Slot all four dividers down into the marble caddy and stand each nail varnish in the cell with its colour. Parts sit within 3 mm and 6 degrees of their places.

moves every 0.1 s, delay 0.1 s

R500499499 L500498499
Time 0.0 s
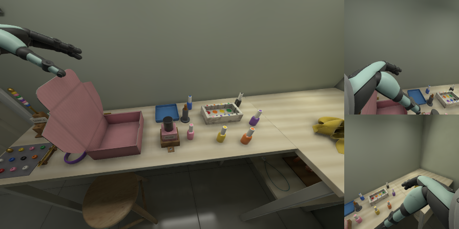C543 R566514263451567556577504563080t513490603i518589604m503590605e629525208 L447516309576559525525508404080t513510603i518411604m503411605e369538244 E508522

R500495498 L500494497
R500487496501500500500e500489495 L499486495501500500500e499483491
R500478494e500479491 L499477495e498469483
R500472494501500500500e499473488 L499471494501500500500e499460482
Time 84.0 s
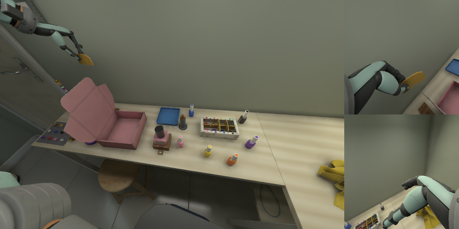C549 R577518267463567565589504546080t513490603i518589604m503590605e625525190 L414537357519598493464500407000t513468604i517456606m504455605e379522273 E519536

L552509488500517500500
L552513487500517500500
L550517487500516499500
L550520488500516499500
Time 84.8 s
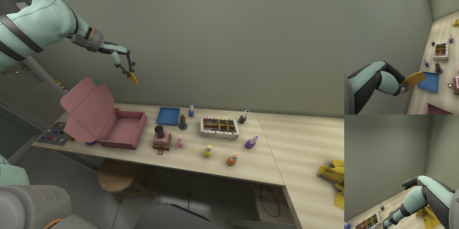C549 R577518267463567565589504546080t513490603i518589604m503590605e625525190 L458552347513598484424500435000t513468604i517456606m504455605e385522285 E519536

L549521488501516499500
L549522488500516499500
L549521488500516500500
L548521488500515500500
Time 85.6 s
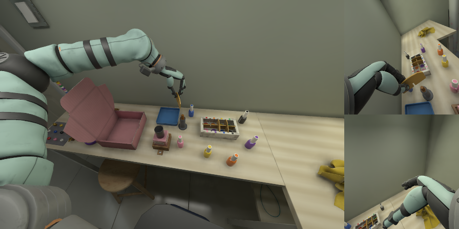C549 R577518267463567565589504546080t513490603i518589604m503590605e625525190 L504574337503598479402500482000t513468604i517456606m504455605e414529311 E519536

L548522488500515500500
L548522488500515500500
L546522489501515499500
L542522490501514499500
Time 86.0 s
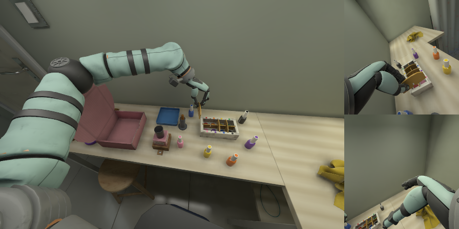C549 R577518267463567565589504546080t513490603i518589604m503590605e625525190 L523583333499598479400499502000t513468604i517456606m504455605e430535317 E519536

L530525492500510499500e537520504
L517525495500506499500e523516501
L507520498t502493498i500505499e512513500
L502513499501500500500e506510500
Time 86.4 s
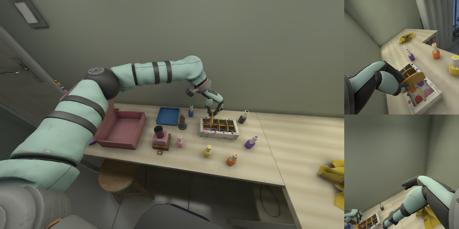C549 R577518267463567565589504546080t513490603i518589604m503590605e624525190 L535596330496598479401500516000t513468604i517456606m504455605e446545319 E519536

L500506499501500500500
hold
hold
hold
hold
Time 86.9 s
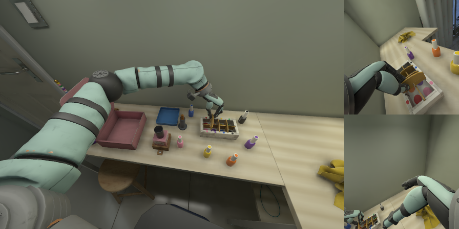C549 R577518267463567565589504546080t513490603i518589604m503590605e625525190 L535597330496598479401500516000t514468604i518456606m504455605e446546319 E519536

L497498500
hold
hold
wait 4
L498500500499499498500
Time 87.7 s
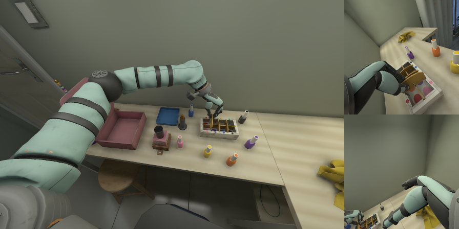C549 R577518267463567565589504546080t513490603i518589604m503590605e625525190 L535597330496598479401500516000t514468604i518456606m504455605e446546319 E519536

L498501500498498496500
L498502500497498495500
L498503500497497495500
L498502500497497496500
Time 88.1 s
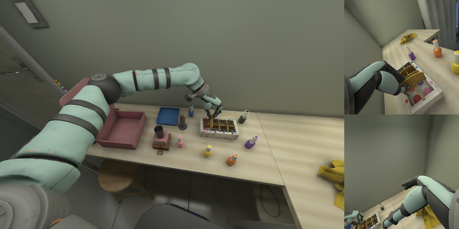C549 R577518267463567565588504546080t513490603i518589604m503590605e625525190 L535599330504597476401507513000t514468604i518456606m504455605e443549319 E519536

L498501500498499497500
L499501500499500498500
L499501499
L499501499
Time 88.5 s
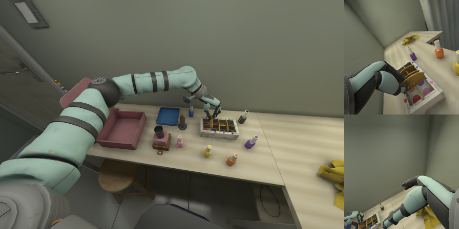C549 R577518267463567565589504546080t513490603i518589604m503590605e625525190 L535600330507596474401510511000t514468604i518456606m504455605e442551319 E519536

L499501499
hold
L499500498
L499500499
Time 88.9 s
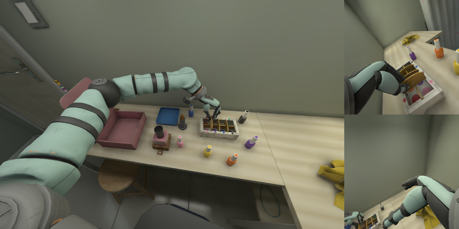C549 R577518267463567565589504546080t513490603i518589604m503590605e625525190 L535601330507596474401510511000t514468604i518456606m504455605e442552319 E519536

L499500501
L499500500
L499501499
hold
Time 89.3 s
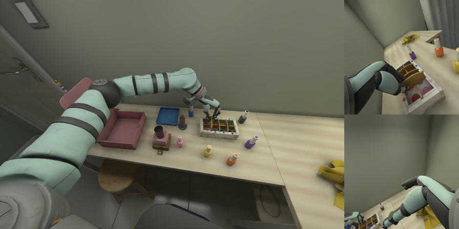C549 R577518267463567565589504546080t513490603i518589604m503590605e625525190 L535602331507596474401510511000t514468604i518456606m504455605e442552319 E519536

L499499499
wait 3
L499498499
hold
hold
L499504499
L499509499
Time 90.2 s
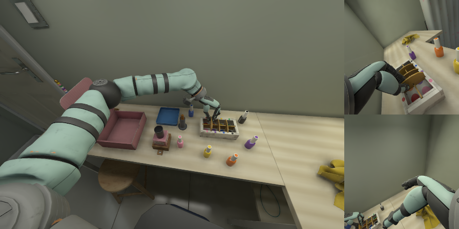C549 R577518267463567565589504546080t513490603i518589604m503590605e625525190 L535602330507596474401510511000t514468604i518456606m504455605e442552319 E519536

L499510499
L499509499
L499504499501499500500
hold
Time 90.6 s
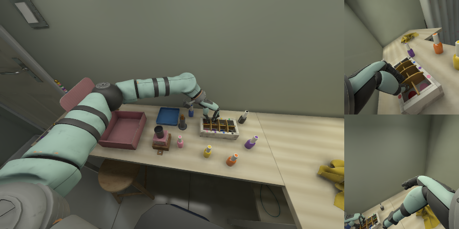C549 R577518267463567565589504546080t513490603i518589604m503590605e625525190 L535607330507596474401510511000t514468604i518456606m504455605e443555319 E519536

L499500499500500500500
hold
Lt501495499i500504499
Lt500498500i500501500m500501500
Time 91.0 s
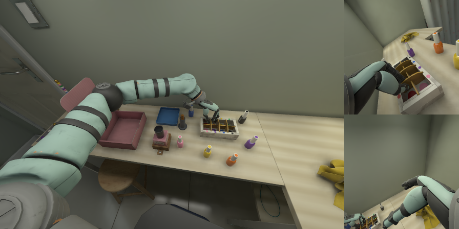C549 R577518267463567565589504546080t513490603i518589604m503590605e625525190 L535607330507596474401510511000t514468604i518456606m504455605e443556319 E519536

Lt500501500i500499500m500499500
Li500498500m500498500
Lt500502500i500497501m500497500
Lt500502499i500496500m500496500
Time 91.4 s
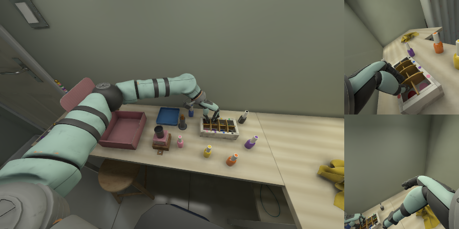C549 R577518267463567565589504546080t513490603i518589604m503590605e625525190 L535607330507596474401510511001t513470605i518457606m504455605e443556319 E519536

Lt500505499i500493499m500493500
Lt500505500i500490500m500492501
Lt500502500i500492499m499492501
L499498500i500496500m499494501
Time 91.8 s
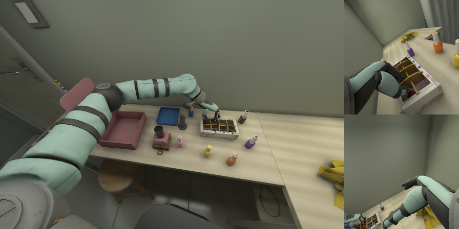C549 R577518267463567565589504546080t513490603i518589604m503590605e625525190 L535607330507596474401510511013t513474604i518449606m504448605e443556319 E519536

hold
Lt499500500m499495501
Lm499496501
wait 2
L500489500
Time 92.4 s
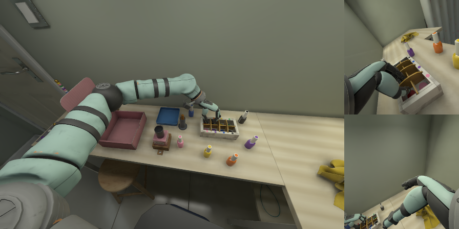C549 R577518267463567565589504546080t513490603i518589604m503590605e625525190 L535607330507596474401510511015t512474604i518447606m503446605e443556319 E519536

L500479500m499497501
L499469499e500481501
L499461498m501503499e499477501
L498453499e499475500
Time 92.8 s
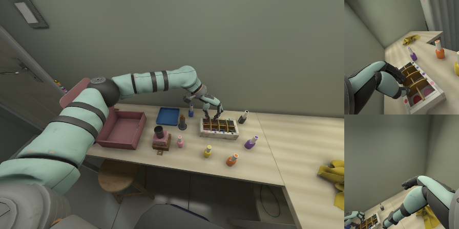C549 R577518267463567565589504546080t513490603i518589604m503590605e625525190 L535595330507596474401510511016t512474604i518447606m503444606e442548319 E519536

L497448499m501503499e499473499
L493445501500498500500m500502500e495471498
L488446501500496499500
L482447502500495499500e484481496
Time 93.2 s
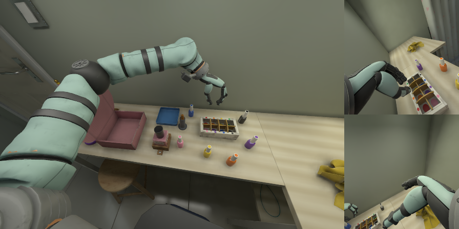C549 R577517266463567565588504546080t513490603i518589604m503590605e624525190 L532571331508596475401510508014t512474604i518447606m504447605e438535318 E519536

L477449504501493499500
L473452505501491499500
L470454506501490499500
L464459507501489499500
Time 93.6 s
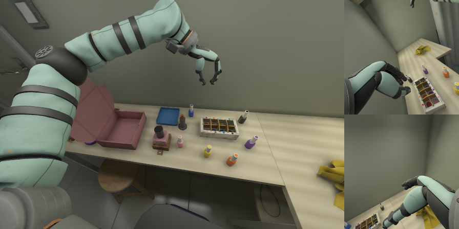C549 R577518267463567565588504546080t513490603i518589604m503590605e625525190 L521550334513597478401512495014t512474604i518447606m503447605e427526315 E519536

L458466508501487498500
L453471509502485498500
L451473509502484499500
L451474509502484499500e463489475
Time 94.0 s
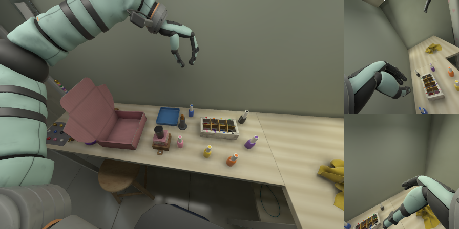C549 R577518267463567565588504546080t513490603i518589604m503590605e625525190 L502537338520597484405515473014t512474604i518447606m503447605e410520306 E519536

L452475509502484499500
L452475509502484499500
L452475510503484499500
L452475510503484500500
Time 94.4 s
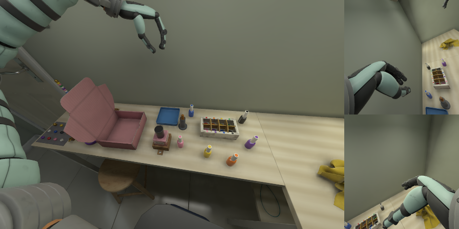C549 R577518267463567565588504546080t513490603i518589604m503590605e625525190 L481526343525597494415519451014t512474604i518447606m503447605e396517295 E519536

L452475509503484500500
L452475509503484500500
L453475509503484500500
L453475509503484500500
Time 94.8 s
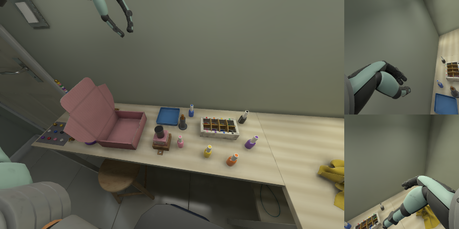C549 R577518267463567565588504546080t513490603i518589604m503590605e625525190 L460516347526596504430522432014t512474604i518447606m503447605e388517286 E519536

L453474509503484501500
L453475509503484501500
L453475509503483501500
L453476509503483501500
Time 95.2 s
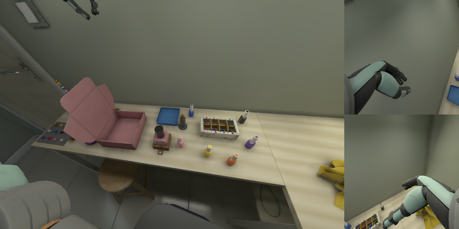C549 R577518267463567565588504546080t513490603i518589604m503590605e625525190 L438505352523596515449525418014t512474604i518447606m503447605e385517281 E519536

L452478510503483501500
L451485511503483502500
L450493511503482502500
L450502510503482502500
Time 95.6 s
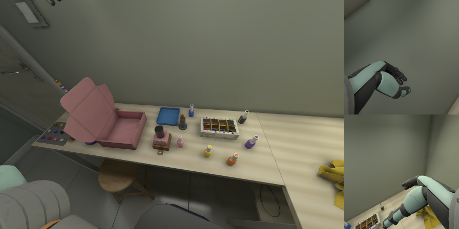C549 R577518267463567565589504546080t513490603i518589604m503590605e625525190 L416499357517596524471528408014t512474604i518447606m503447605e384517279 E519536

L450510510503482502500
L454520509503484503500
L459529509503485503500
L461533508502486502500
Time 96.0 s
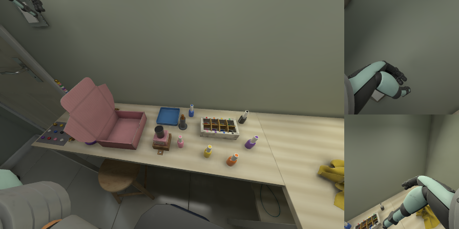C549 R577518267463567565588504546080t513490603i518589604m503590605e625525191 L395508362508595531494531405014t512474604i518447606m503447605e379521271 E519536

L462535508502487502500
L464536508502487502500e492508485
L466537507502487502500e493509488
L470541506501489502500
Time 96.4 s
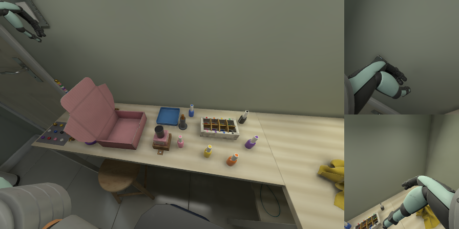C549 R577518267463567565588504546080t513490603i518589604m503590605e625525191 L378525366499594534513534407014t512474604i518447606m503447605e375524264 E519536

L474545504501491502500
L478547503501492501500
L481547503501493501500
L482548504501493501500
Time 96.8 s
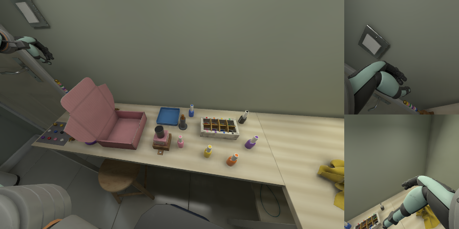C549 R577518267463567565588504546080t513490603i518589604m503590605e625525191 L368546368493594535523535409014t512474604i518447606m503447605e373526259 E519536

L483549503501494501500
L484549502500495501500
L487550502500495501500e501504510
L491549502501496501500
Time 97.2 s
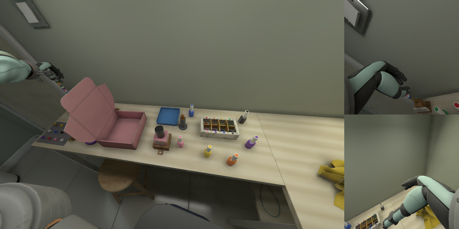C549 R577518267463567565589504546080t513490603i518589604m503590605e625525191 L361567370489593534530536412014t512474604i518447606m503447605e373526260 E519536

L494546501
L497540499500499500500
L500532498
L501521498
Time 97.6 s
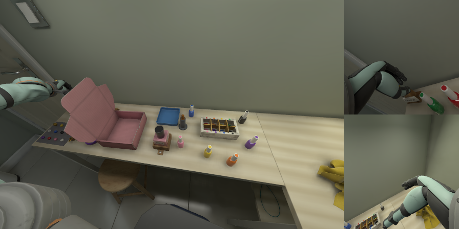C549 R577518267463567565589504546080t513490603i518589604m503590605e625525190 L359588371488593534532537413014t512474604i518447606m503447605e375528267 E519536

L501512499
L500505499
hold
hold
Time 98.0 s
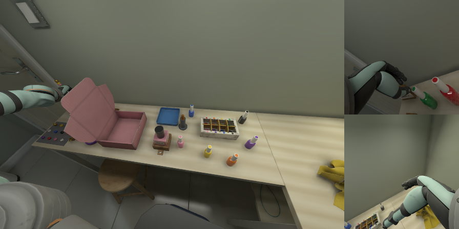C549 R577518267463567565589504546080t513490603i518589604m503590605e625525191 L359592371487593534532537413014t512474604i518447606m503447605e375528268 E519536

hold
hold
hold
L502498499
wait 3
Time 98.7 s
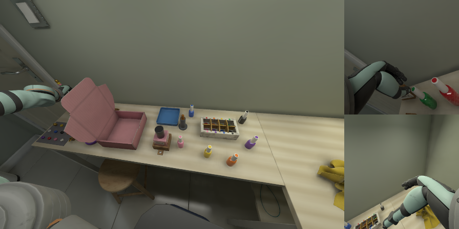C549 R577518267463567565589504546080t513490603i518589604m503590605e625525191 L359592371487593534533537413014t512474604i518447606m503447605e375528268 E519536

Lt500503500i500497499m500497500
hold
hold
Li500499500
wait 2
L503504498
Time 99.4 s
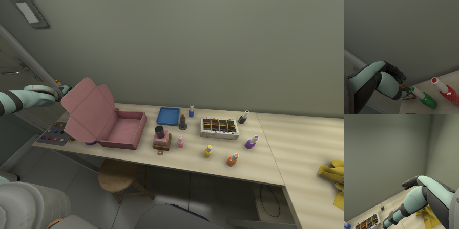C549 R577518267463567565589504546080t513490603i518589604m503590605e625525191 L359592371487593534532537413020t512477604i518444605m503444605e375528268 E519536

L505510497
L504513497
L502514498
L501511499
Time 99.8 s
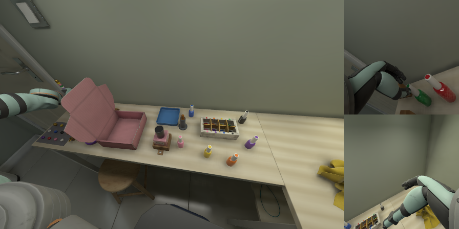C549 R577518267463567565589504546080t513490603i518589604m503590605e625525191 L361598370487593534533537413020t512477604i518444605m503444605e376529271 E519536

L500507499
hold
hold
hold
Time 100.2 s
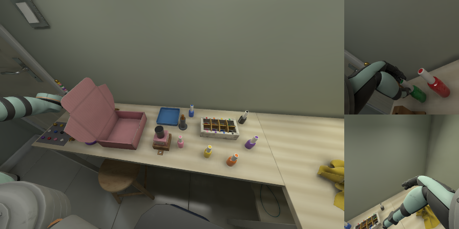C549 R577518267463567565589504546080t513490603i518589604m503590605e625525190 L361601370487593534532537413020t512477604i518444605m503444605e376529272 E519536

Lt500495500i500504500m500505500
hold
Li500504500m500505500
Lt500496500i500504500m500505500
Lt500501500i500499500m500505500
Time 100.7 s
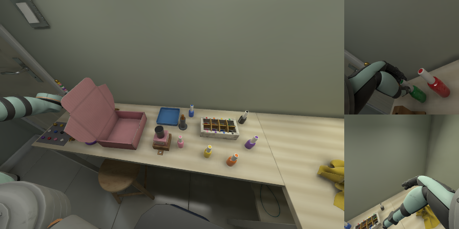C549 R577518267463567565589504546080t513490603i518589604m503590605e625525191 L361601370487593534533537413012t512473605i518448605m503449605e376529272 E519536

Lt501498499i500501499m500500499
Lt501495498i500502499m500500499
hold
L500493499t500496499
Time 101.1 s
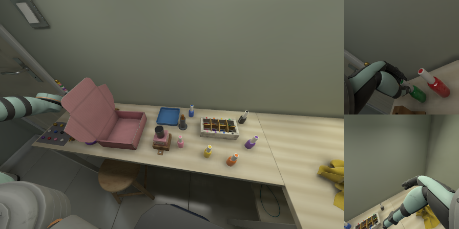C549 R577518267463567565589504546080t513490603i518589604m503590605e625525191 L361601370487593534533537413011t513473604i518448605m503450605e376529272 E519536

L500484499i499503500m500502500
L501473499
L502461498
L506453498
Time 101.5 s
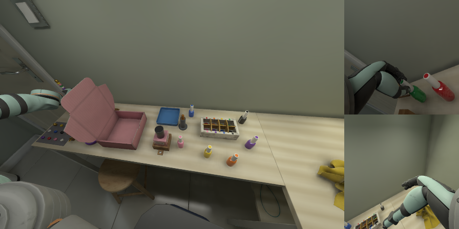C549 R577518267463567565589504546080t513490603i518589604m503590605e625525190 L361593370487593534533537413011t513473604i517448606m503450606e375528267 E519536

L511449499
L517448500
L523450500
L529454499
